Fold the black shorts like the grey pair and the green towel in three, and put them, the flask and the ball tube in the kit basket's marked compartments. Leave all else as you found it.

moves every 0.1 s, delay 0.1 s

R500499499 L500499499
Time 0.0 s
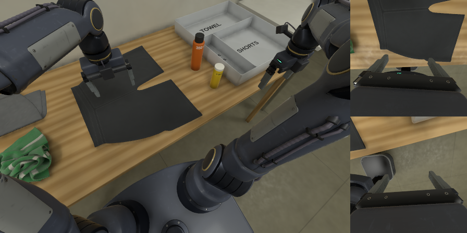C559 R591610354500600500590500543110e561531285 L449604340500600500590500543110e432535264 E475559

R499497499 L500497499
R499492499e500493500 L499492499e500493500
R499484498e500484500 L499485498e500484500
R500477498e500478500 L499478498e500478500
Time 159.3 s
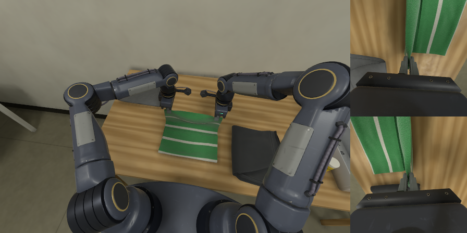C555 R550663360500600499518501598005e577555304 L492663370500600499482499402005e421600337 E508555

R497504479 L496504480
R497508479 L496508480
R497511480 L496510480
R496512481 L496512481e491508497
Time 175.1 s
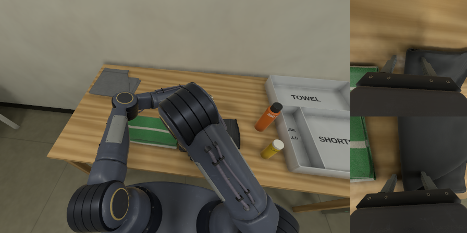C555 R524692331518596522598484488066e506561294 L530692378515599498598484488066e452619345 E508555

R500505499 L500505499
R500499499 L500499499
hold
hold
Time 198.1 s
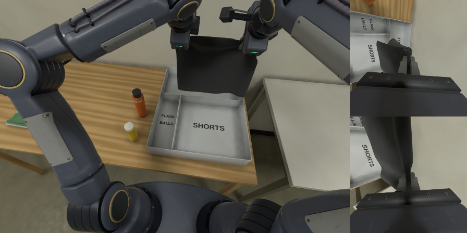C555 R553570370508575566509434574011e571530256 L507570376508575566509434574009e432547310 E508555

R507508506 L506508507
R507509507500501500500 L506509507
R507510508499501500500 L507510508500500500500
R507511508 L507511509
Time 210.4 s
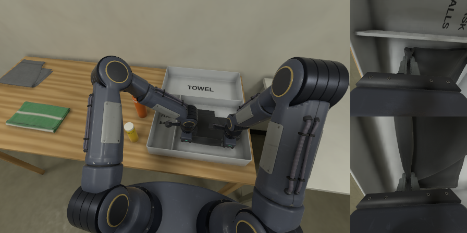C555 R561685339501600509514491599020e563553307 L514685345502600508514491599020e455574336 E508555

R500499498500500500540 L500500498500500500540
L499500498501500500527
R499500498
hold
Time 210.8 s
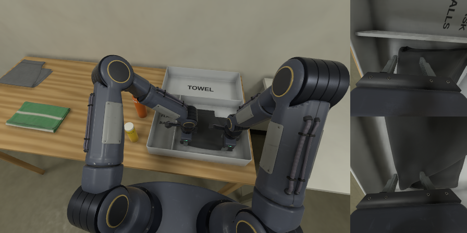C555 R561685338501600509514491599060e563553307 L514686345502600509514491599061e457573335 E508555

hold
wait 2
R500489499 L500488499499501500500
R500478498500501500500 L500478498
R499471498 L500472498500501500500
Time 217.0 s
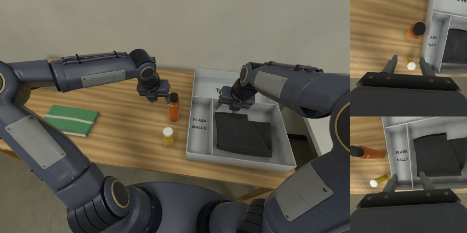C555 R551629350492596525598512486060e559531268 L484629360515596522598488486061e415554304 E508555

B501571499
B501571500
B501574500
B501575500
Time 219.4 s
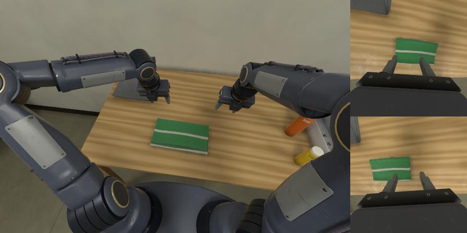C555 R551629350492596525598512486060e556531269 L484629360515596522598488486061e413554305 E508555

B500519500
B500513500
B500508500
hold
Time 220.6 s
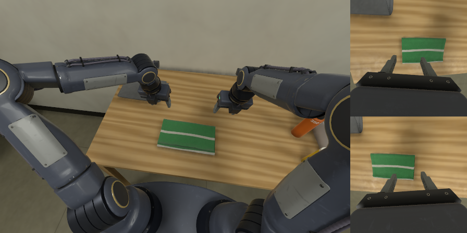C555 R550634349493597524600507500066e556531271 L485634359514597520596492472066e412556307 E508555

R498511496499490496500 L501511494501510504500
R498512495499489496500 L501513494501511504500
R497514494499488496500 L501514494500512504500
R498515494499488496500 L502514494500512504500
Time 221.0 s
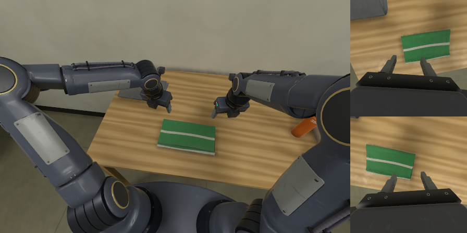C555 R549639347495598521599502516066e555532274 L485639357511598519590498457066e413558310 E508555

R497515494500487496500 L502515493501513504500e500510511
R497516494500486495500 L502516492501514505500
R497517493499485495500 L501517492501515505500
R497519493499484495500 L501518492501516505500
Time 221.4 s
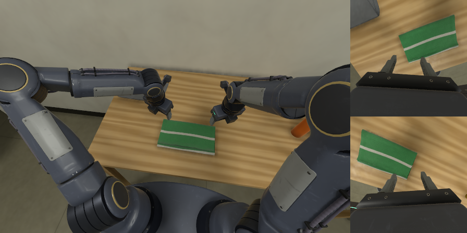C555 R548645345497598520594496533066e554533276 L486645354509598518581504442066e413561313 E508555

R497519493499484495500 L501519493500516505500
R497520492499484494500 L501520492500516506500
R497520492499484494500 L501520492501516506500
R497520492499484495500 L501520491501516506500e505512512
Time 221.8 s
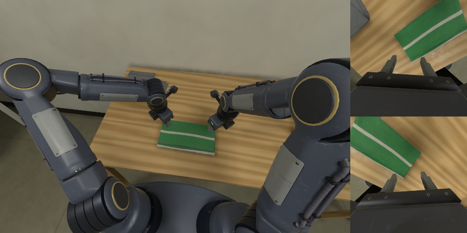C555 R546655342501598518582489556066e551536283 L486655351505598517563511423066e415565319 E508555

R497520493499484496500 L501520491500516505500e503514512
R496521492499484497500 L501521492500517504500e502514511
R497521492499484497500 L501520492500517503500e501513510
R497520492499485498500 L501520492500516503500
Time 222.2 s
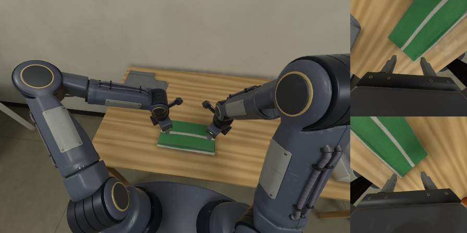C555 R545663340502599517566486574066e550539289 L487663348503599516541514410066e417571324 E508555

R497520492499485498500 L500520492500515502500
R497519493499486498500 L501519493500515502500
R497518493499487498500 L500518492499514502500
R498517493499487498500 L500517493499513502500
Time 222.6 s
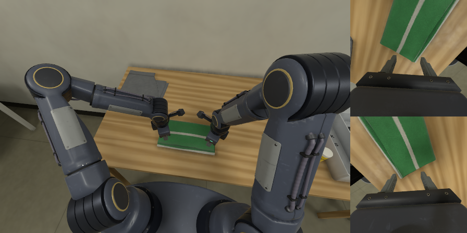C555 R544672337502599515549486586066e549543295 L487672345503599515520514403066e417576327 E508555

R498517493499488498500 L500517494500512502500
R498516494499489498500 L501515494500512502500
R498515494499489499500 L500515494500511502500e502513507
R498513494500490499500 L500513495500510502500e501514507
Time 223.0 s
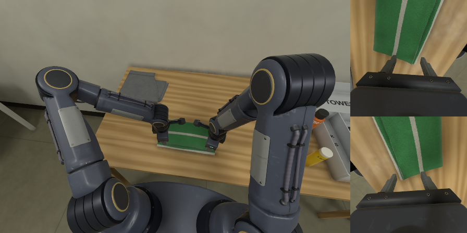C555 R543679335502599514533486593066e547547300 L487679343503599514502514401066e419580330 E508555

R498513494500491499500 L500513494500510502500e502511506
R498512495499491499500 L500512494500509501500
R498512495499492499500 L500512495500509501500
R499510496500493499500 L500511496500508501500
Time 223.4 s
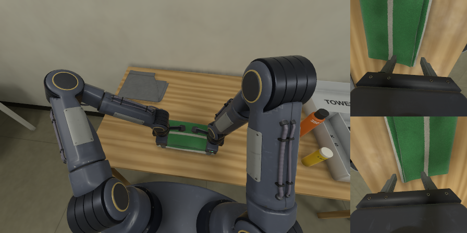C555 R542685333502599513520487597066e545551304 L486685341502599514489514402066e419584332 E508555

R500507496500495499500 L501506497500505501500
R500502498
L500499499
hold
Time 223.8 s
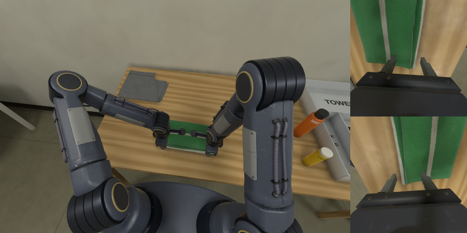C555 R541686332502599513515487598066e543552306 L487686340502599513484514402066e420585333 E508555

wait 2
R501501500 L500501500
R501503500 L500503501
R500504500 L500505501
R500504501 L500505501
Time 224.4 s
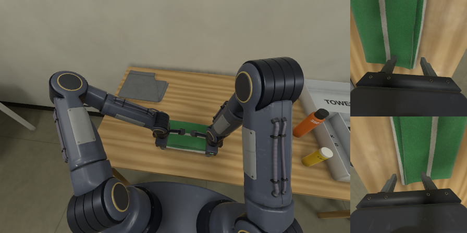C555 R542687332502599513516487598066e543553306 L486687341502599513484514402066e420586333 E508555

R500505501500501500500 L500505500
R500505500 L500505500
R500505499 L500505500
R501505499 L500505500
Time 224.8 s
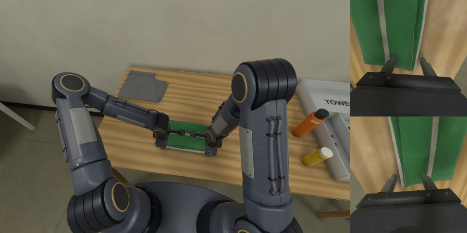C555 R541690333502599513516487598066e542555308 L486690341502599513484514402066e420587334 E508555

R501505499 L501505499
R500505499 L501505499
R500505499 L501505499
R500505499 L500505499
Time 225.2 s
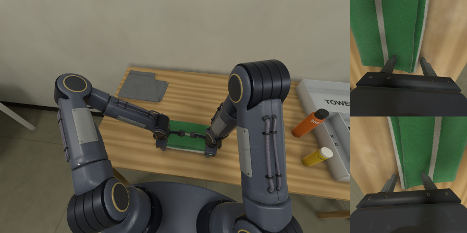C555 R542692333502599513516487598066e541557310 L486692342502599513484514402066e421590335 E508555

R500505500 L500505499
R500499499 L500499499
hold
hold
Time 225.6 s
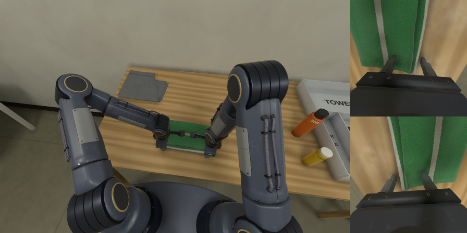C555 R542692333502599513516487598066e541557310 L486692342502599513484513402066e421589335 E508555

L500500499
hold
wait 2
R500500500 L500500499499500500500
R500501500 L500501499
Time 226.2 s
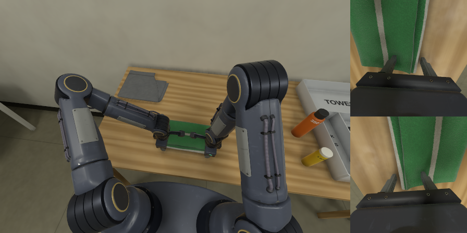C555 R542692333502599513516487598066e541557310 L486692342502599513484513402066e421589335 E508555

hold
R500500500500500500493 L500501500500500500493
R500500501501500500500 L500500501501500500500
R501500503501500500487 L501500503502500500487
R501500503502500500500 L501501504502500500500
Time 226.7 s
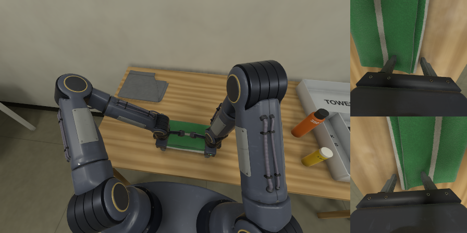C555 R541692333502599514516486598066e541557310 L486692342502599514484514402060e421589335 E508555

R501501503502500500485 L501500503502500500493
R501500502502500499500 L501500503503500499500
R501500503502500499493 L501500503503500499493
R501500503503500499500 L501500503503500500500
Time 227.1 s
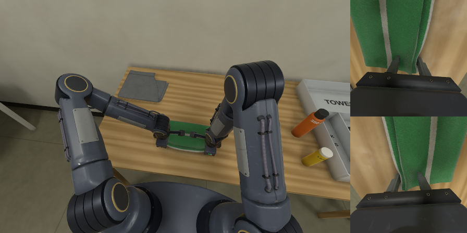C555 R542692335503599517516483597041e538558310 L487693344503598517484517403041e421589335 E508555

R501501503504500500493 L501500503503500500494
R501500504504500500500 L501500503504500499500
R502500503504500499493 L501500503504500499493
R502500503505499499500 L501500503505500499500
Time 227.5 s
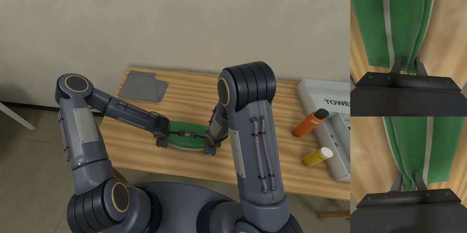C555 R542692337504598522516478596028e534558309 L487692345504597522484522404029e421590335 E508555

R501501502505500499493 L501500503505500500493
R501501503 L500501503503500500500
R501501503501500500493 L501501503501500500492
L501500503
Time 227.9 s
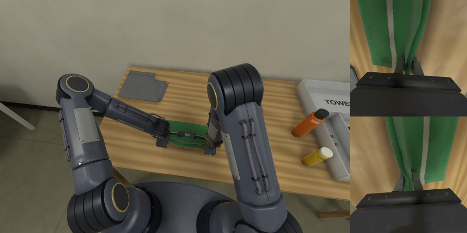C555 R542692338505596527516472595016e531559309 L487693347505596527484528405017e422590335 E508555

R501501501500500500492 L501501502500500500492
L500501501
R501501499499500500493 L500500500500500500494
R501501499499500500493 L500500500500500500494
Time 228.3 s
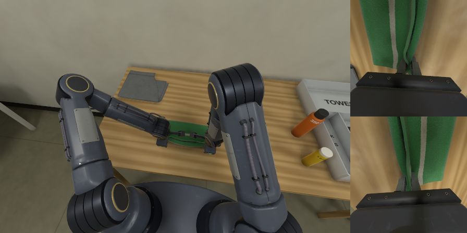C555 R542692339504596528516472595012e531559309 L488692348505596527485528405012e422590335 E508555

R501501499500500500494 L500501500500500500494
R501501498500500500500
hold
hold
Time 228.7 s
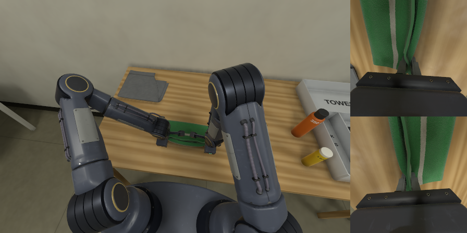C555 R542692339504596528516472595012e531559309 L488692348505596527485528405012e422590335 E508555

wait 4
R501495500499500500500 L500493501499500501500
R501488501498500500500 L500486503
R501483502 L501482504499500501500
R501481503499500500500 L502481505
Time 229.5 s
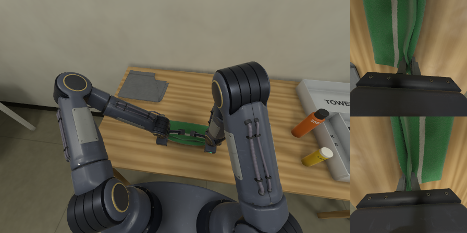C555 R543689340504596526516474595012e535555306 L487689348504596526485526405011e422585333 E508555

R501481504 L502481505500500501500
R502481506 L502480507
R502480508 L502480508
R502479510 L502479509e497490494
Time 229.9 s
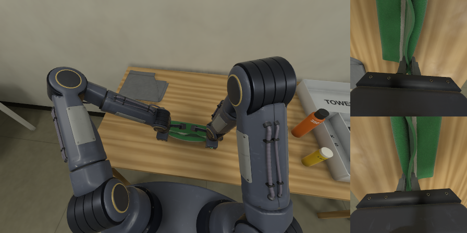C555 R543682342504597525516474595012e539551303 L488682351503597526484526405011e422581332 E508555

R503478512 L503478511501500500500e497491494
R503477513501499500500 L503477513e498490494
R503476514 L503476513501499500500e499489494
R504475515501500500500 L503474514
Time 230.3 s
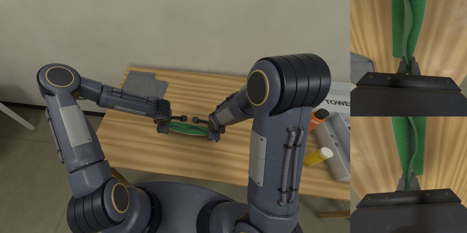C555 R544672347504597526515474595012e548544297 L489672356503596526485526405011e421575328 E508555

R504473516502500500500 L504472514502500500500
R504472514 L504472513503500500500
R505469514503500499500 L505469513503500500500
R505469513504500499500 L506469513503500499500
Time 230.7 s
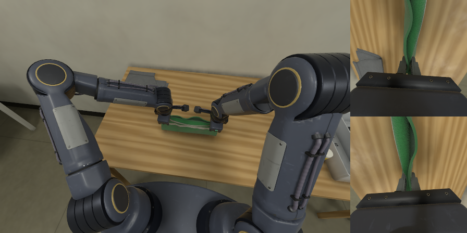C555 R545661354504596528515472595012e553540291 L490660362503596528486529405011e421569325 E508555

R506468513504499499500 L506468513504500499500e500491494
R507466514503499500500 L506466513504499499500e501492494
R507466513503500500500 L507466512504499500500e503491495
R507466513504500499500 L508466513504500500500
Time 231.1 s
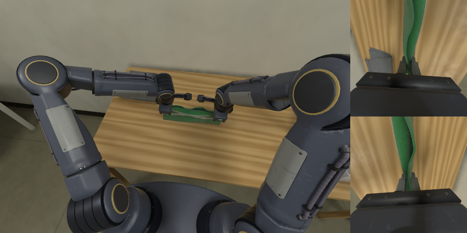C555 R548647360505595532514468594012e559537285 L493647368504594533487533407011e422565322 E508555

R507466514504500499500 L508466514504500500500
R508467515504500499500 L507467514504500499500
R508468515505500499500 L508467514505500499500
R508469515506500499500 L508468514506500499500
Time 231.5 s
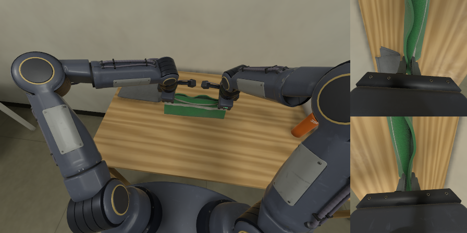C555 R551633366506593537513463592012e562535280 L496633374505593537487538408011e424561320 E508555

R507470514506500499500 L507471514506500499500e506497500
R507471514505500499500 L507472514505500499500
R507472514505500499500 L507473514505500499500
R508474514505500499500 L508473514505500499500
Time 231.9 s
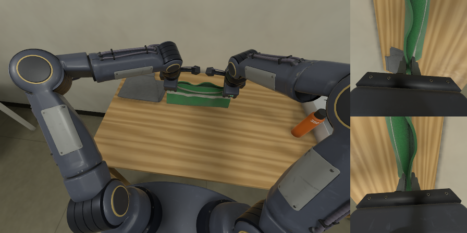C555 R554621373507590543513456589012e564534277 L499621381506590544487544411011e426559320 E508555

R507475513505500499500 L507475512505500500500
R507476512505500500500 L506476512505500500500
R507477512505500500500 L507477512505500499500
R507479511504500499500 L507479511504500499500
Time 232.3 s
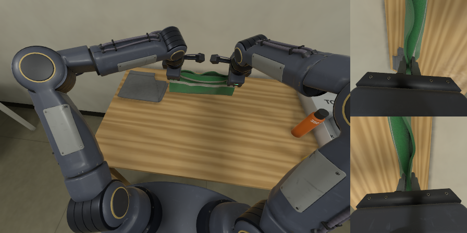C555 R557611378507587549513451586011e565534276 L502611386506587549487550414011e430557320 E508555

R506481510504500499500 L506481510504500499500
R505482509504500499500 L505482510504500500500e507502504
R505482509504500499500 L505482509504500500500
R505484509503500500500 L505484508503500499500
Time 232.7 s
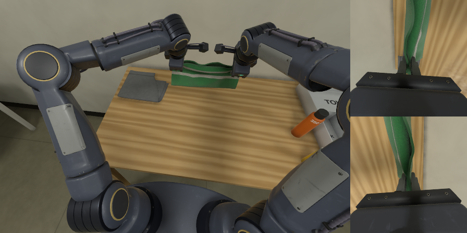C555 R559604383508584553512446583011e565534276 L504603391507584553487554417011e433557321 E508555

R505484509503500500500 L505483509504500499500
R505485508503500500500 L505485508
R503490504 L503490505502500500500
hold
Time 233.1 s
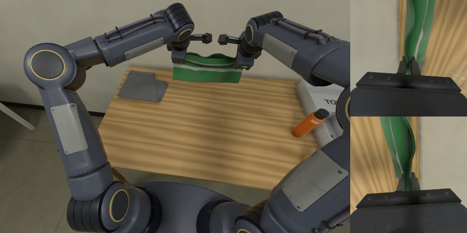C555 R561597387508582556512443582011e566535277 L506597395508582556488557418011e435557321 E508555

R500499499501500499500
hold
hold
hold
